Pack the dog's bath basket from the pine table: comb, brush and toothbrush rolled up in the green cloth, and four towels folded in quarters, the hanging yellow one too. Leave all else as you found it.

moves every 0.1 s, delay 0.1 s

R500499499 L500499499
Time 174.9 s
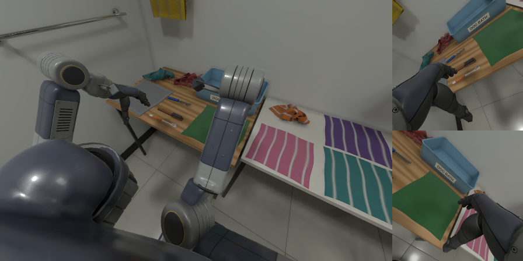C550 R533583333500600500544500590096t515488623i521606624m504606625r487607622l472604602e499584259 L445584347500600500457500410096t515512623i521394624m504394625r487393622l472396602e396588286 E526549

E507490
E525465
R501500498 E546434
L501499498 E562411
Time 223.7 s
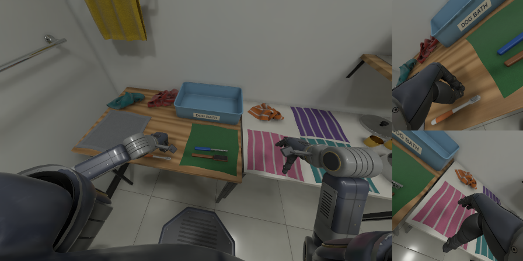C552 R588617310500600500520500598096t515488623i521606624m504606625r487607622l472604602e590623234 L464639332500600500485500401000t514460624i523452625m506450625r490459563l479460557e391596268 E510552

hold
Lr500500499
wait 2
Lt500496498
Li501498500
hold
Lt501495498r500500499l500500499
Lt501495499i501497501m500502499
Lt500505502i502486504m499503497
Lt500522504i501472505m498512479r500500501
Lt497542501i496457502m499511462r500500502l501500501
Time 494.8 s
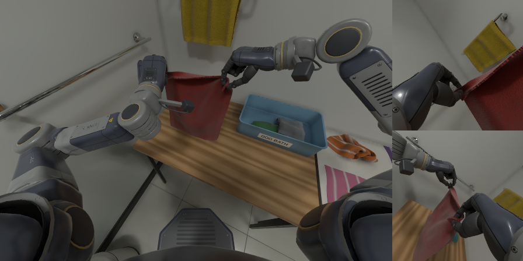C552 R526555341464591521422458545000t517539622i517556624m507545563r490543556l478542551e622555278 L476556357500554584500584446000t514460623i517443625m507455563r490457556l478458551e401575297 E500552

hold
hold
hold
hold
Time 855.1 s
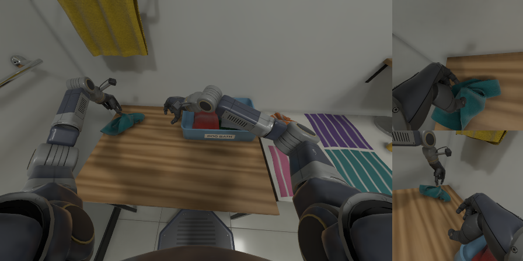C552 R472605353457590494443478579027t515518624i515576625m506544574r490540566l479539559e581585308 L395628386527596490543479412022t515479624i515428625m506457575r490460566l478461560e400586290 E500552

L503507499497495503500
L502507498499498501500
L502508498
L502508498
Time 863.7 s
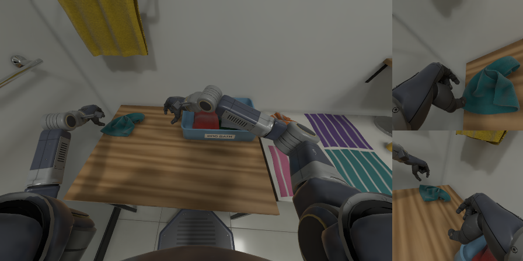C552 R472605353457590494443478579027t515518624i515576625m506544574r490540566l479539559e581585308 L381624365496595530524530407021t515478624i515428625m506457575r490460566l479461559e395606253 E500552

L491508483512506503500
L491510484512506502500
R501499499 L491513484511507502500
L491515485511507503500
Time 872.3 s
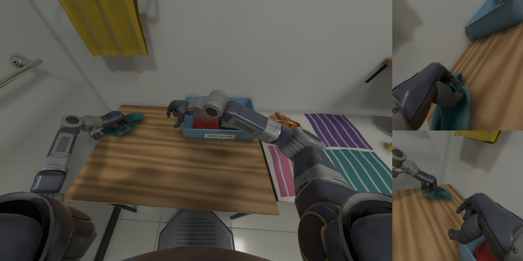C552 R477605347454589494445478581027t515518624i515576625m506544574r490540566l479539559e586588304 L407637367518595527438532428000t516462623i517446624m507455563r490457556l478459551e394602262 E500552

R508500490498501501500 L515486497498512507500e493484512
R508501489498501501500 L517484496499512508500e493484510
R509502489498501501500 L518484495499512508500e495485511
R509502490498501501500 L518483495499512508500
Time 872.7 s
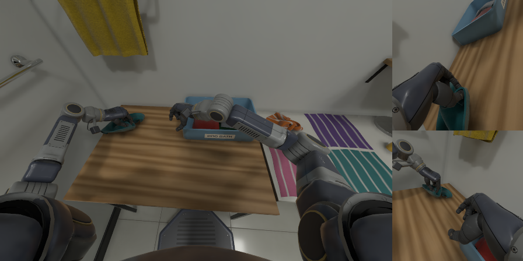C552 R480605343453588493447479582027t515518624i515576625m506544574r490540566l479539559e589590301 L413632366511597520423521440000t517462623i517446624m507455563r490457556l478459551e390595266 E500552

R508501490498501501500 L518482495499512508500
R508502490e508502494 L518481494499513508500
R508503490498501501500 L518480493499513508500
R508503491 L518479494500512508500
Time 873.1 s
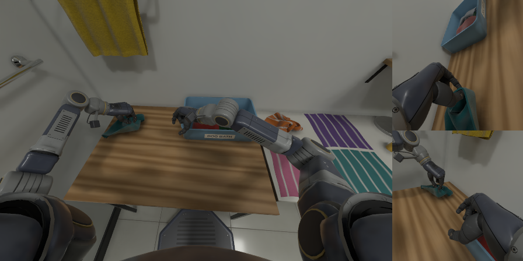C552 R483606339452587491448480583027t515518624i515576625m506544574r490540566l479539559e593592298 L420624364502598517411510455000t517462623i517446624m507455563r490457556l478459551e389589271 E500552

R507502492498501501500 L517478494500511508500
R506502493498501501500 L515477494501509507500e497481510
R506503493498501502500 L515475494502506506500
R506503493498502502500 L515472493503504506500
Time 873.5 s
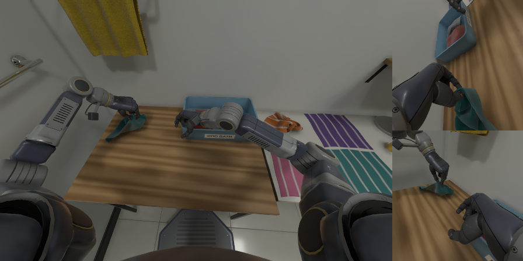C552 R486607335450586489450482585027t515518624i515576625m506544574r490540566l479539559e595594294 L427615362493598518404499471000t517462623i517446624m507455563r490457556l478459551e387581275 E500552

R505503493498502502500 L515469493503503506500
R505503494498502502500 L515468494503503506500
R505503495498501502500 L515467494504503506500e498478507
R505503495498501501500 L513467494504504506500
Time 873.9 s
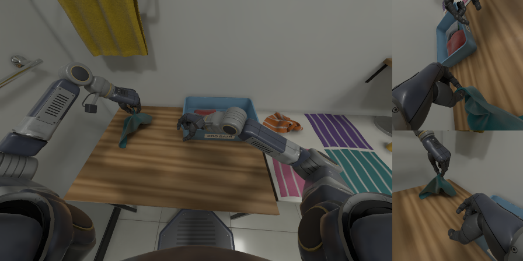C552 R488609333447584488453483587027t515518624i515576625m506544574r490540566l479539559e597598290 L433602359485596523403491476000t517462623i517446624m507455563r490457556l478459551e386574278 E500552

R504503495498502501500 L512467494503504506500
R503504496498502502500 L511467494503503506500
R502504497498502502500 L509468494503503506500
R501502497498501502500 L508469494503502503500e502478506
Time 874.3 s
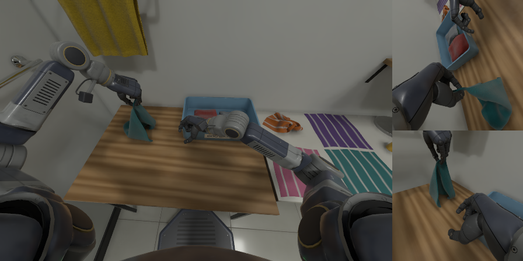C552 R489611331445582487456485588027t515518624i515576625m506544574r490540566l479539559e598600287 L438588357478593529403483480000t517462623i517446624m507455563r490457556l478459551e386564281 E500552

R501502497498500501500 L506470495502501501500
R500502498498500501500 L505471495502500500500
R499502498 L505471495
R499502498499501501500 L505471495502500500500
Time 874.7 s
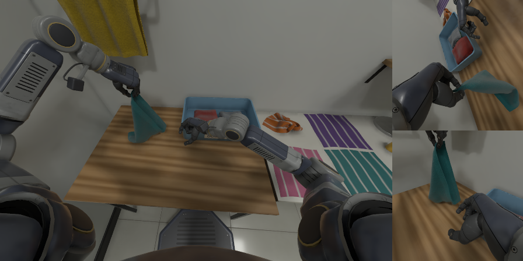C552 R489612330443581485457487589027t515518624i515576625m506544574r490540566l479539559e598602285 L440575356475591533404481481000t517462623i517446624m507455563r490457556l478459551e386557283 E500552

R499502497498501501500 L505471495e504481504
R498502498498500502500 L504471495502500501500e503481502
R498502498499500502500 L504471495
R497502498499501501500 L503472496502500500500e506490507
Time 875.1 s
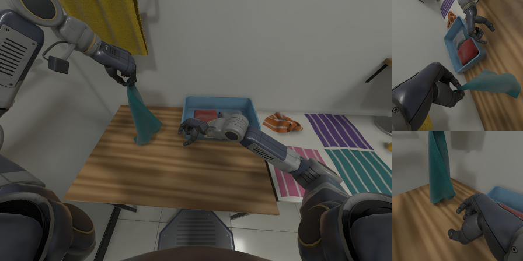C552 R488613330441579483458488590027t515518624i515576625m506544574r490540566l479539559e597603284 L442562354475590535404481481000t517462623i517446624m507455563r490457556l478459551e387549284 E500552

R497501499499501501500 L502474496502500500500e507495509
R498500500 L501484497e506498508
Le502498502
hold
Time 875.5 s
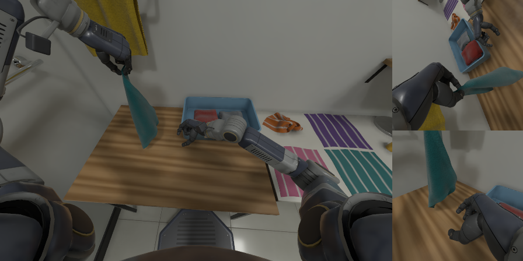C552 R487614330440578482459489590027t515518624i515576625m506544574r490540566l479539559e596604284 L443552353475589537404481480000t517462623i517446624m507455563r490457556l478459551e390546286 E500552

L500499499
hold
hold
hold
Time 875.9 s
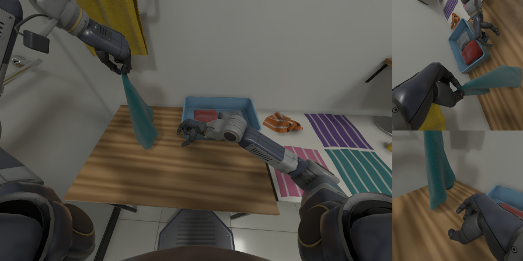C552 R487613330440578483459489590027t515518624i515576625m506544574r490540566l479539559e596604284 L443552353475589537404481480000t517462623i517446624m507455563r490457556l478459551e390545286 E500552

hold
hold
hold
hold
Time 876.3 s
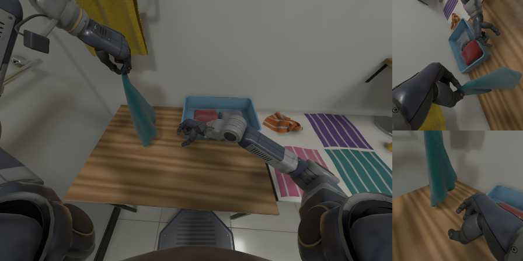C552 R487613330440578483459489590027t515518624i515576625m506544574r490540566l479539559e596604284 L443552353475589537404481480000t517462623i517446624m507455563r490457556l478459551e390545286 E500552

hold
hold
hold
hold
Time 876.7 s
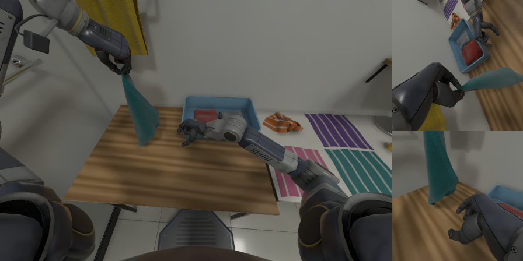C552 R487613330440578483459489590027t515518624i515576625m506544574r490540566l479539559e596604284 L443552353475589537404481480000t517462623i517446624m507455563r490457556l478459551e390545286 E500552

hold
hold
hold
hold
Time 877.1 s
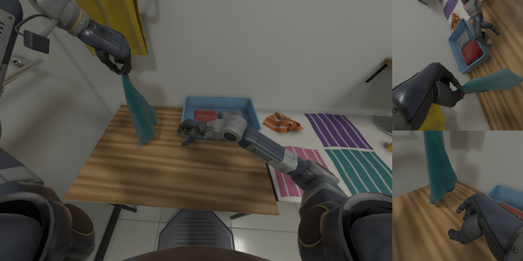C552 R487613330440578483459489590027t515518624i515576625m506544574r490540566l479539559e596604284 L443552353475589537404481480000t517462623i517446624m507455563r490457556l478459551e390545286 E500552

hold
hold
hold
hold
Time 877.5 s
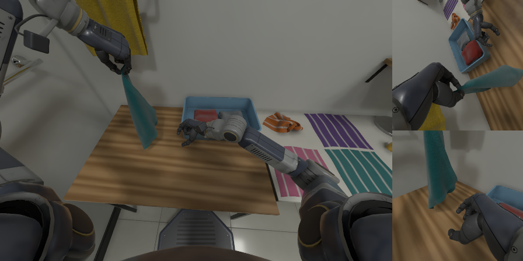C552 R487613330440578483459489590027t515518624i515576625m506544574r490540566l479539559e596604284 L443552353475589537404481480000t517462623i517446624m507455563r490457556l478459551e390545286 E500552

hold
hold
hold
hold
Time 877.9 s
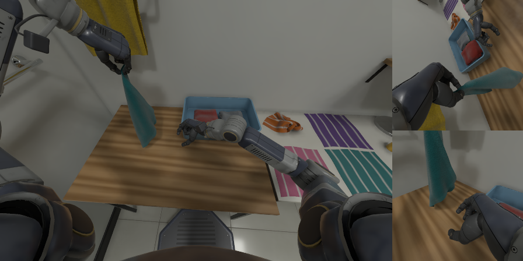C552 R487613330440578483459489590027t515518624i515576625m506544574r490540566l479539559e596604284 L443552353475589537404481480000t517462623i517446624m507455563r490457556l478459551e390545286 E500552

hold
hold
hold
hold
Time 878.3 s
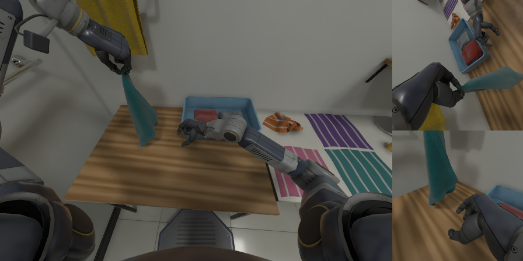C552 R487613330440578483459489590027t515518624i515576625m506544574r490540566l479539559e596604284 L443552353475589537404481480000t517462623i517446624m507455563r490457556l478459551e390545286 E500552

hold
hold
hold
hold
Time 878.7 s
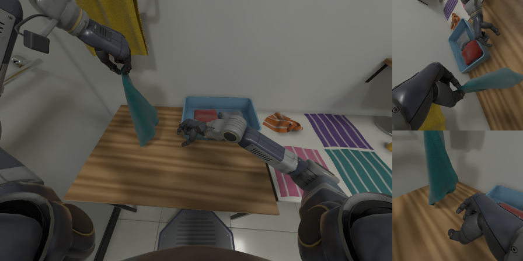C552 R487613330440578483459489590027t515518624i515576625m506544574r490540566l479539559e596604284 L443552353475589537404481480000t517462623i517446624m507455563r490457556l478459551e390545286 E500552

hold
hold
hold
hold
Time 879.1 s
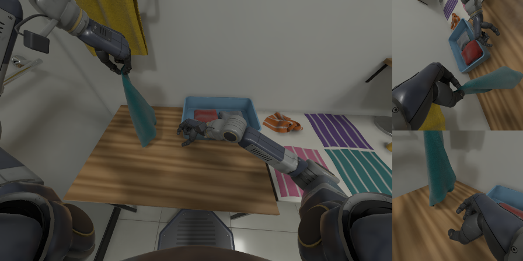C552 R487613330440578483459489590027t515518624i515576625m506544574r490540566l479539559e596604284 L443552353475589537404481480000t517462623i517446624m507455563r490457556l478459551e390545286 E500552

hold
hold
hold
hold
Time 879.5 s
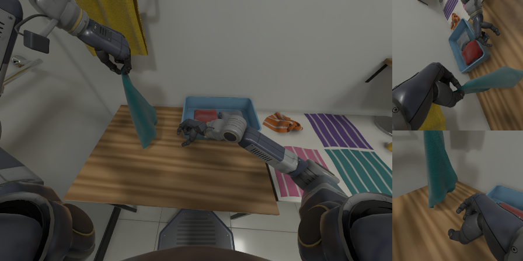C552 R487613330440578483459489590027t515518624i515576625m506544574r490540566l479539559e596604284 L443552353475589537404481480000t517462623i517446624m507455563r490457556l478459551e390545286 E500552

hold
hold
hold
hold
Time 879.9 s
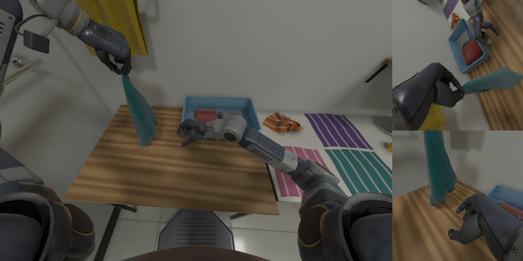C552 R487613330440578483459489590027t515518624i515576625m506544574r490540566l479539559e596604284 L443552353475589537404481480000t517462623i517446624m507455563r490457556l478459551e390545286 E500552

hold
hold
hold
hold
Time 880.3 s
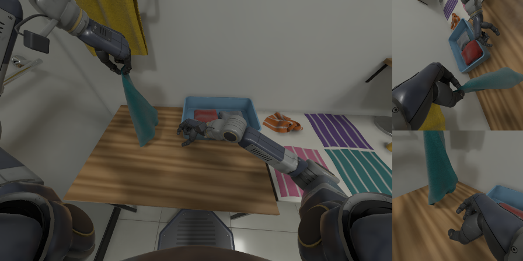C552 R487613330440578483459489590027t515518624i515576625m506544574r490540566l479539559e596604284 L443552353475589537404481480000t517462623i517446624m507455563r490457556l478459551e390545286 E500552

hold
hold
hold
hold
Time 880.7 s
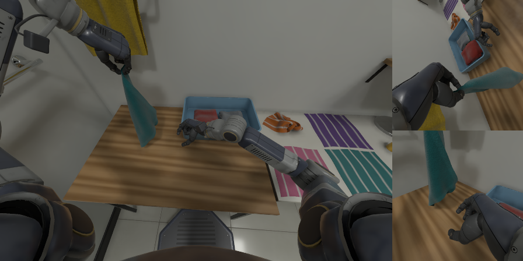C552 R487613330440578483459489590027t515518624i515576625m506544574r490540566l479539559e596604284 L443552353475589537404481480000t517462623i517446624m507455563r490457556l478459551e390545286 E500552

hold
hold
hold
hold
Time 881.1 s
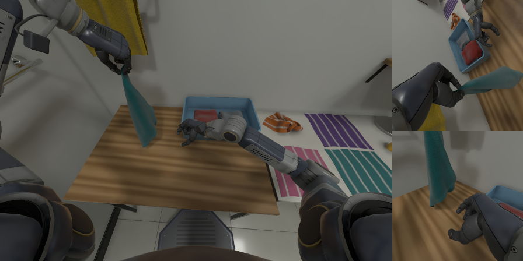C552 R487613330440578483459489590027t515518624i515576625m506544574r490540566l479539559e596604284 L443552353475589537404481480000t517462623i517446624m507455563r490457556l478459551e390545286 E500552

hold
hold
hold
hold
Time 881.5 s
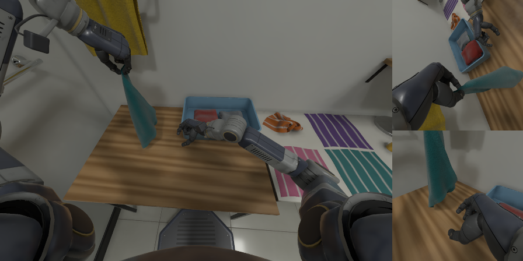C552 R487613330440578483459489590027t515518624i515576625m506544574r490540566l479539559e596604284 L443552353475589537404481480000t517462623i517446624m507455563r490457556l478459551e390545286 E500552

hold
hold
hold
hold
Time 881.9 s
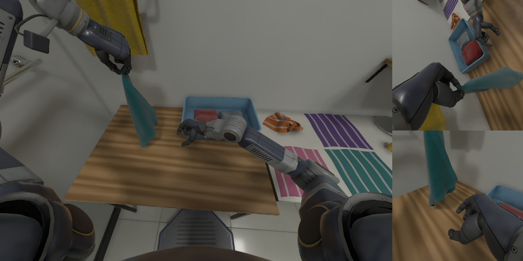C552 R487613330440578483459489590027t515518624i515576625m506544574r490540566l479539559e596604284 L443552353475589537404481480000t517462623i517446624m507455563r490457556l478459551e390545286 E500552

hold
hold
hold
hold
hold
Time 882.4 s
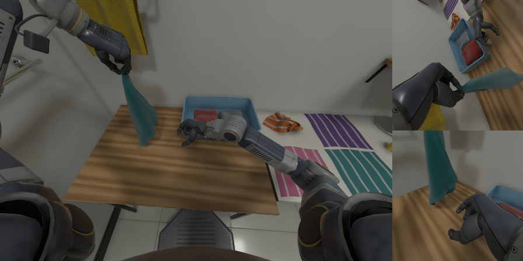C552 R487613330440578483459489590027t515518624i515576625m506544574r490540566l479539559e596604284 L443552353475589537404481480000t517462623i517446624m507455563r490457556l478459551e390545286 E500552

hold
hold
hold
hold
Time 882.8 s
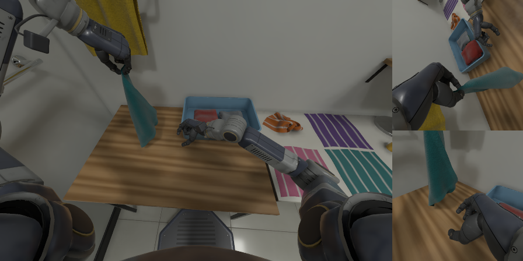C552 R487613330440578483459489590027t515518624i515576625m506544574r490540566l479539559e596604284 L443552353475589537404481480000t517462623i517446624m507455563r490457556l478459551e390545286 E500552

hold
hold
hold
hold
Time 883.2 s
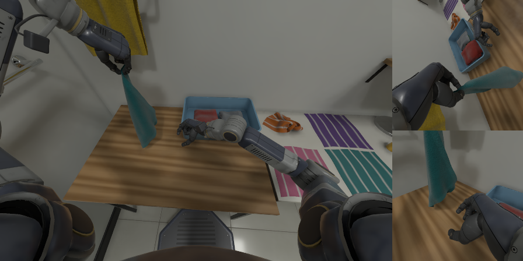C552 R487613330440578483459489590027t515518624i515576625m506544574r490540566l479539559e596604284 L443552353475589537404481480000t517462623i517446624m507455563r490457556l478459551e390545286 E500552

hold
R501499500499497500500 L502500496502505503500
R502498501499494500500 L502500494503511505500
R503497501500493500500e506487507 L502500493503513505500
R503497501500493500500 L503500492503513505500
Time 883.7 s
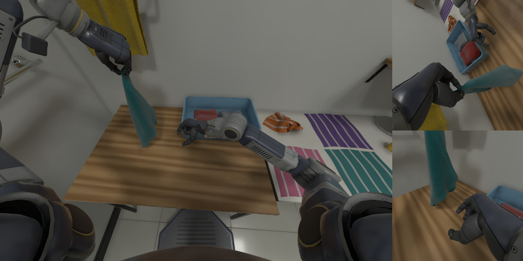C552 R487613330441578479455490589027t515518624i515576625m506544574r490540566l479539559e597602285 L443552352475587541403478488000t517462623i517446624m507455563r490457556l478459551e390546286 E500552

R503497502500494499500 L503501492504513505500
R503497502500494500500 L503501492504513505500
R503497501500493500500 L502500492503513505500
R503497502500493500500 L502500492503513505500
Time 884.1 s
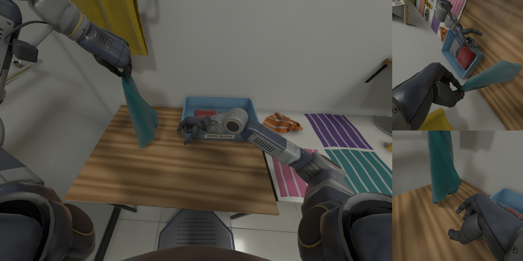C552 R488612331444578473446490584027t515518624i515576625m506544574r490540566l479539559e599598288 L444553349477583551405471505000t517462623i517446624m507455563r490457556l478459551e389548286 E500552

R502497502499493500500 L503501493503513505500
R502497502499494500500 L502501493503512505500
R502497502500494499500 L502500492503512506500
R502498502500493499500 L502500492504513506500e499498498
